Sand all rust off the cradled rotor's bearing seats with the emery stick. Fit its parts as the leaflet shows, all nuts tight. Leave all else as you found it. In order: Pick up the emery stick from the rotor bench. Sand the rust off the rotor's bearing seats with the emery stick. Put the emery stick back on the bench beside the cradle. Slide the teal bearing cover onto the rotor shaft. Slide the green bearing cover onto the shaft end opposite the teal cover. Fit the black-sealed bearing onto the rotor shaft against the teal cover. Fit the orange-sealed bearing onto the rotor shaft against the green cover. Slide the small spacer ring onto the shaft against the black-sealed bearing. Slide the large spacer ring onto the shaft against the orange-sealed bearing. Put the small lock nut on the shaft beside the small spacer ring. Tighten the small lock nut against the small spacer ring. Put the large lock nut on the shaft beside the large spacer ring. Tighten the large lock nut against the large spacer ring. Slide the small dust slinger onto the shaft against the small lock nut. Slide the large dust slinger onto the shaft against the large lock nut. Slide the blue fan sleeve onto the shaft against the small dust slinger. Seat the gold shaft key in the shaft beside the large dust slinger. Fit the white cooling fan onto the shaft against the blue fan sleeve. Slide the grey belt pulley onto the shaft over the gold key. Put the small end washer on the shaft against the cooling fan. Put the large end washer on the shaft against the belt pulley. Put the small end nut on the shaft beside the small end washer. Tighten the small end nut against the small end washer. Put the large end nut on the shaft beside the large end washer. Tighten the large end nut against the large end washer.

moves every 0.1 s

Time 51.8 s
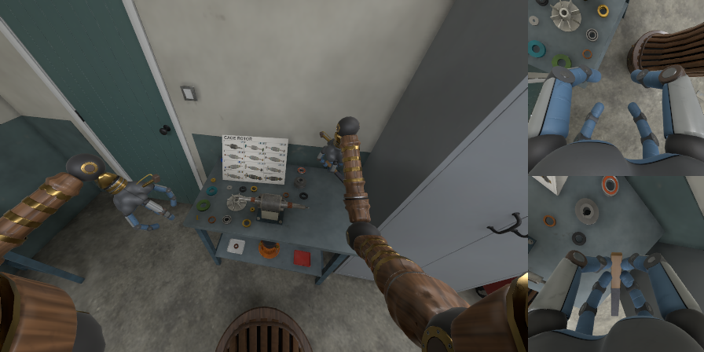C546 R587664426509596527598497480024t500477676i521503676m503521676r478498676e587650318 L400656344542591501581463454079t500549679i550500679m500450679r451500679e335609246 E500546

R484500503502494500500t501511494e518494500
R485502501501494500500t501511494e517494500
R486505499501494500500t501511494e516495498
R487507497502495500500t501511494e516497495
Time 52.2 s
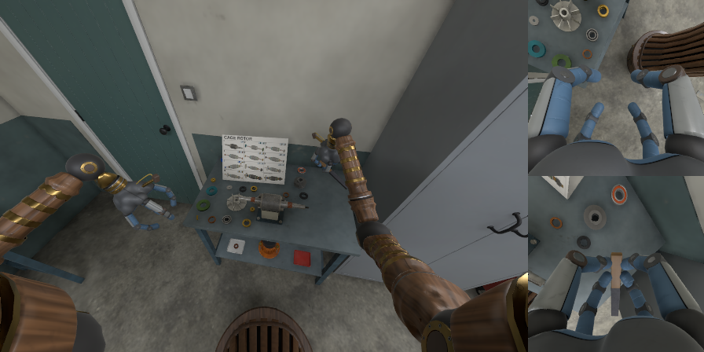C546 R579665427508595529599496488024t500477676i521503676m503521676r478498676e595648317 L400656344542591501581463454079t500549679i550500679m500450679r451500679e335609246 E500546

R489508495502495500500t501511494e515498494
R490509493501495500500t501511494e514499494
R491511493501496500500t501511494e513499494
R493511493501497500500t501511494e512499494
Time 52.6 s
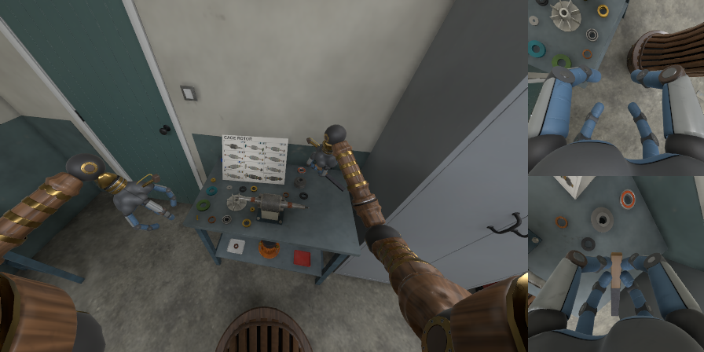C546 R575669425507595532600495494024t500477676i521503676m503521676r478498676e601648314 L400656344542591501581463454079t500549679i550500679m500450679r451500679e335609247 E500546

R494511492501497500500t501511494e511500494
R495511491500497500500t501511494e510500494
R496510492500498501500t501511494e508500494
R498508493500498501500t501511494e507500495
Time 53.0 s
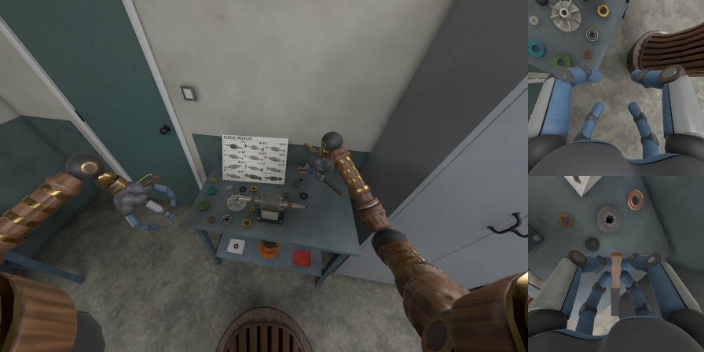C546 R572674422506594533600494498024t500477676i521503676m503521676r478498676e606649310 L400656345542591501581463454079t500549679i550500679m500450679r451500679e335609247 E500546

R498508493500498500500t501511494e506500496
R498507494t501511494e505500497
R499505495t501511494e504500498
R500503496t501511494e503499499
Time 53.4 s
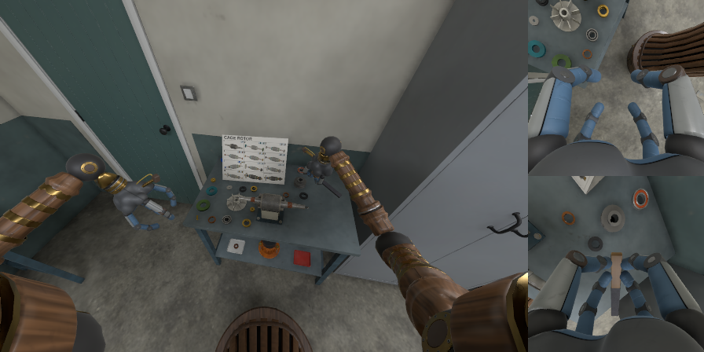C546 R570678420506594533600494500024t500477676i521503676m503521676r478498676e608649308 L400656345542591501581463454079t500549679i550500679m500450679r451500679e335609247 E500546

Rt501511494
R500500498500499500500t501511494
Rt501511494
Rt501511494
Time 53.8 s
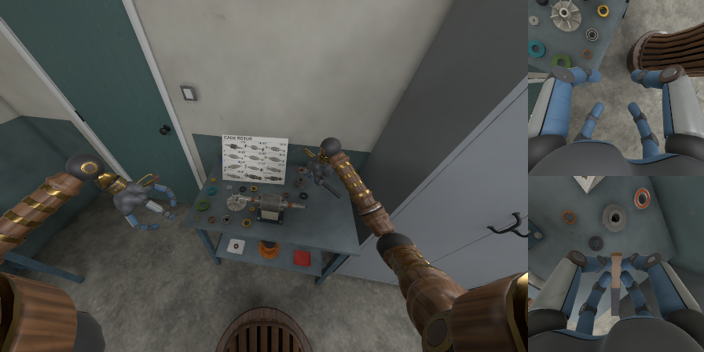C546 R570679419505594533600494501024t500477676i521503676m503521676r478498676e609649308 L400656345542591501581463454079t500549679i550500679m500450679r451500679e335609247 E500546

Rt501511494
Rt501511494
Rt501511494e509492503
R501499499t501511494e518484505
R502498499t501511494e521480506
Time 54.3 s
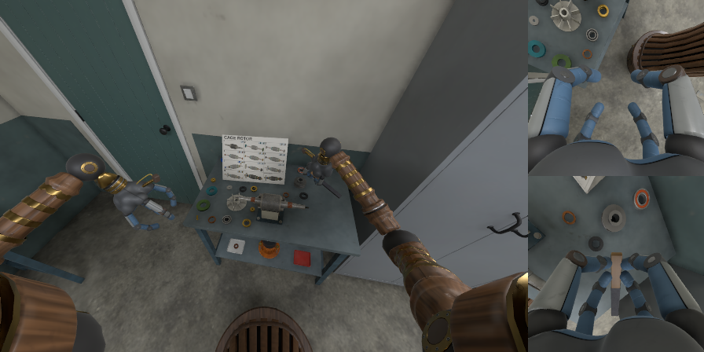C546 R570679420506594534600494501024t500477676i521503676m503521676r478498676e613646309 L400656345542591501581463454079t500549679i550500679m500450679r451500679e335609247 E500546

Rt501511494e521478506
Rt501511494e521477506
R501499499t501511494e520476507
Rt501511494e519475507
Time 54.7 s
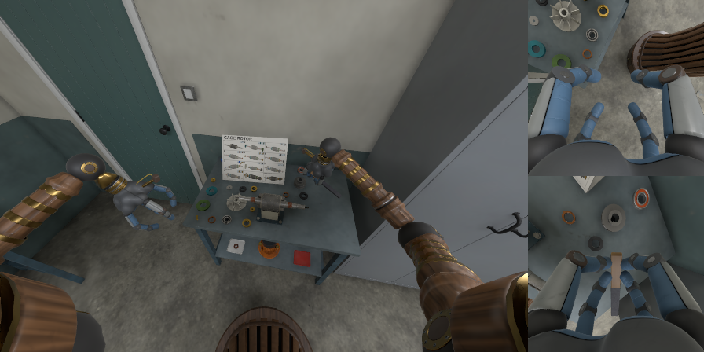C546 R570679420506594534600493500024t500477676i521503676m503521676r478498676e622637311 L400656345542591501581463454079t500549679i550500679m500450679r451500679e335609247 E500546

Rt501511494e518474507
Rt501511494e517473508
Rt501511494e516472508
Rt501511494e514471508
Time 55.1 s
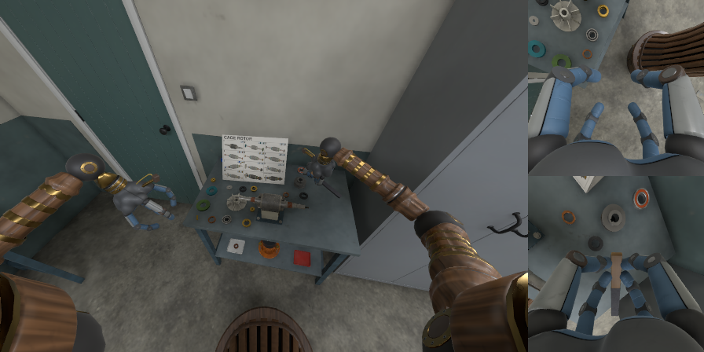C546 R570679420506594534600494500024t500477676i521503676m503521676r478498676e630625314 L400656345542591501581463454079t500549679i550500679m500450679r451500679e335609247 E500546

Rt501511494e512470509
Rt501511494e511469509
Rt502511494e510468509
Rt502511494e508467510
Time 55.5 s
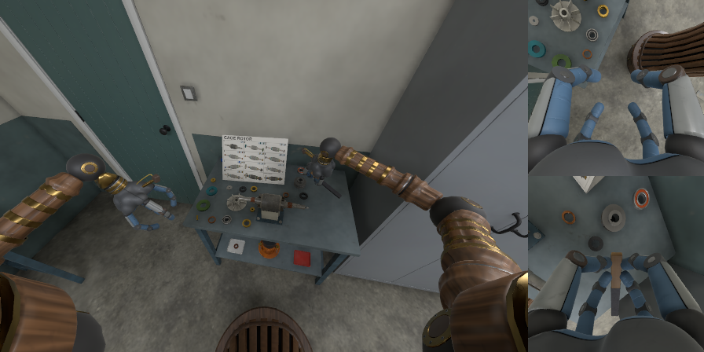C546 R570679420506594534600494500024t500477676i521503676m503521676r478498676e635612317 L400656344542591501581463454079t500549679i550500679m500450679r451500679e335609247 E500546

Rt502511494e507466510
Rt502511494e505467510
Rt502511494e502473509
Rt502511494
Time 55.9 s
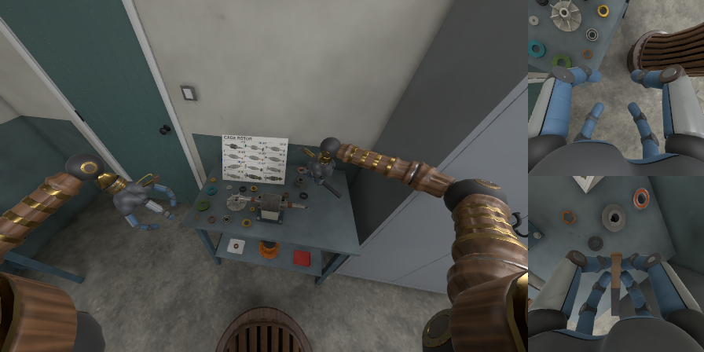C546 R570679419506594534600494500024t500477676i521503676m503521676r478498676e638598321 L400656344542591501581463454079t500549679i550500679m500450679r451500679e335609247 E500546

Rt502511494
Rt502511494
Rt502511494
Rt502511494
R498499498t502511494
R489499494499497499500t502511494e495497506
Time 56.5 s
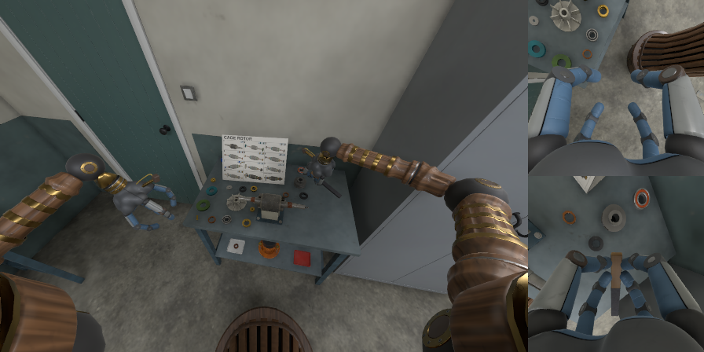C546 R570679419505594533600494501024t500477676i521503676m503521676r478498676e638597321 L400656344542591501581463454079t500549679i550500679m500450679r451500679e335609247 E500546

R480499489498493499500t502511494e493496508
R478498488498492498500t502511494e491498509
R481499489498494498500t502511494e492498508
R488499492499496499500t502511494e494498506
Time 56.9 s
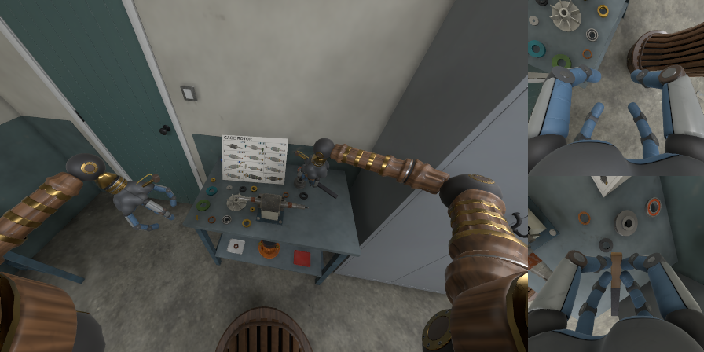C546 R561679415505595531599492511024t500477676i521503676m503521676r478498676e635596324 L400656344542591501581463454079t500549679i550500679m500450679r451500679e335609247 E500546

Rt502511494
Rt502511494
Rt502511494
Rt502511494 B500501499
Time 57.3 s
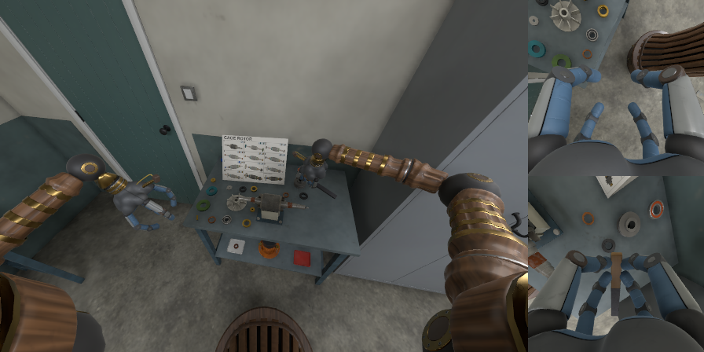C546 R560679414504595531599491512024t500477676i521503676m503521676r478498676e635596324 L400657344542591501581463454079t500549679i550500679m500450679r451500679e335609246 E500546

Rt502511494 B501506494
Rt502511494 B503515483
Rt502511494 B505525471
Rt502511494 B506535460
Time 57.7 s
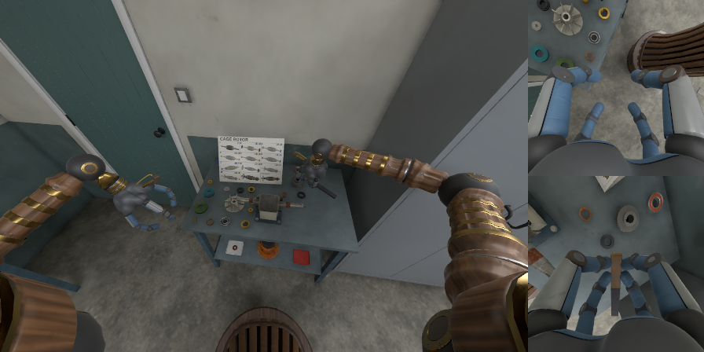C546 R559679415504595531599492512024t500477676i521503676m503521676r478498676e633596323 L399656345542591501581463454079t500549679i550500679m500450679r451500679e333609249 E500546

Rt502511494 B508543451
R498499499500500500500t502511494 B509550444
Rt502511494 B511554438
Rt502511494 B512557435
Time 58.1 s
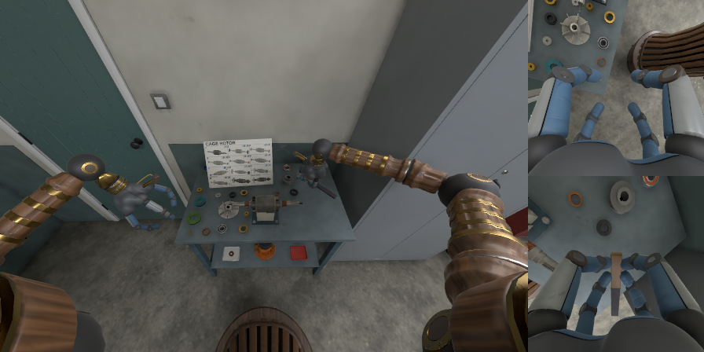C546 R560679415504595531599492512024t500477676i521503676m503521676r478498676e635596325 L400656345542591501581463454079t500549679i550500679m500450679r451500679e335609247 E500546

Rt502511494 B512557434
Rt502511494 B511555436
Rt502511494 B510551440
Rt502511494 B509546446
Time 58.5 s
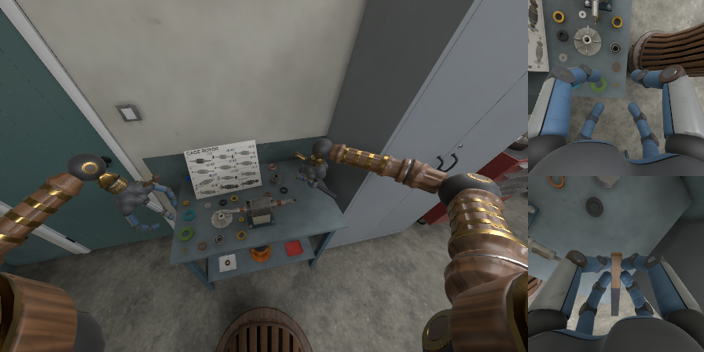C546 R560679414504595531599492512024t500477676i521503676m503521676r478498676e636596324 L400657345542591501581463454079t500549679i550500679m500450679r451500679e336609247 E500546

Rt502511494 B507539454
Rt502511494 B505531465
Rt502511494 B504521476
Rt502511494 B502510488
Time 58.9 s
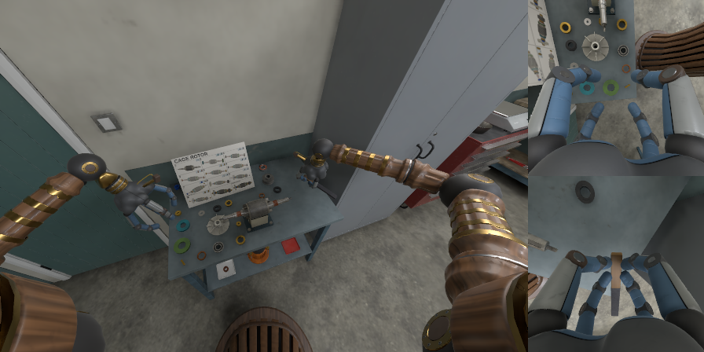C546 R561679414504595531599492512024t500477676i521503676m503521676r478498676e636596324 L401657344542591501581463454079t500549679i550500679m500450679r451500679e336609247 E500546

Rt502511494
Rt502511494
Rt502511494
Rt502511494
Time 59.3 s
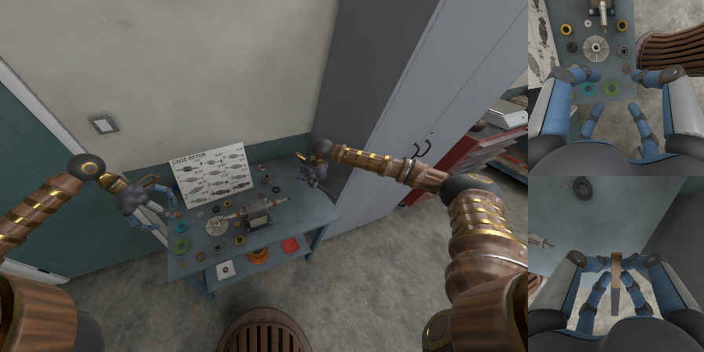C546 R560679414504595531599492512024t500477676i521503676m503521676r478498676e635596324 L400656344542591501581463454079t500549679i550500679m500450679r451500679e335609247 E500546

Rt502511494
Rt502511494
Rt502511494
Rt502511494
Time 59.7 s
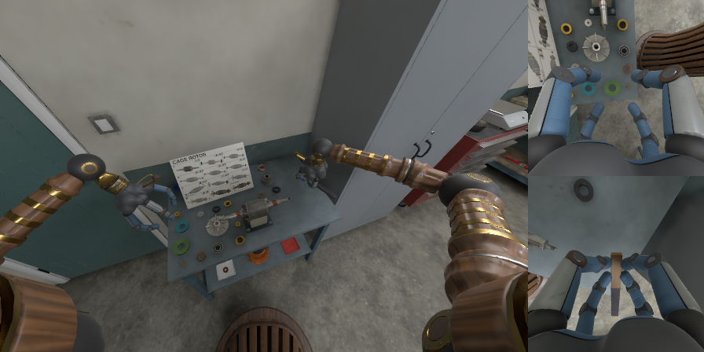C546 R560679414504595531599492512024t500477676i521503676m503521676r478498676e635596324 L400657344542591501581463454079t500549679i550500679m500450679r451500679e336609246 E500546

Rt502511494
Rt502511494
R493499495499497500500t502511494
R483498490498494499500t502511494
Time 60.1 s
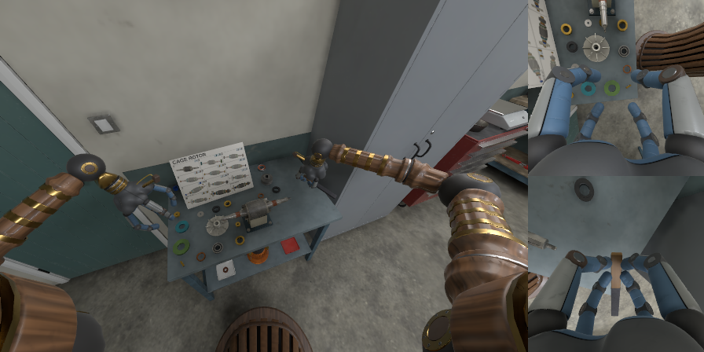C546 R559679414503595531599492514024t500477676i521503676m503521676r478498676e634596324 L400657344542591501581463454079t500549679i550500679m500450679r451500679e335609246 E500546

R471498484497490498500t502511494r514511492e487496513
R462498480495487497500t502511494e482494517
R458497477495485497500t502511494e478496519
R457497477495485498500t502511494e478496518
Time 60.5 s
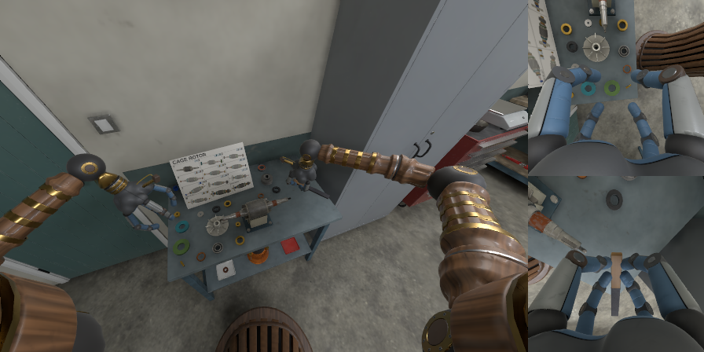C546 R543678405502597525594490532024t500477676i521503676m503521676r478498676e628594330 L400657344542591501581463454079t500549679i550500679m500450679r451500679e335609246 E500546

R458498477494485498500t502511494e477496518
R457499477494485499500t502511494e473498519
R457499477495485499500t502511494e473498518
R458499477495484499500t502511494e470499518
